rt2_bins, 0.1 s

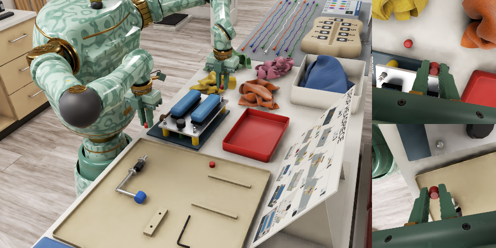R 325 -124 98, 0 0 -100, 100 -6 0, 17. L 461 202 92, -1 0 -100, 100 -6 -1, 17. Base. Camera 881 -894 737, -39 72 -57, 90 44 -6

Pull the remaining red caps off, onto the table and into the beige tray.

0 127 126 114 128 128 128 255 127 129 115 128 128 128 255 128 128 128
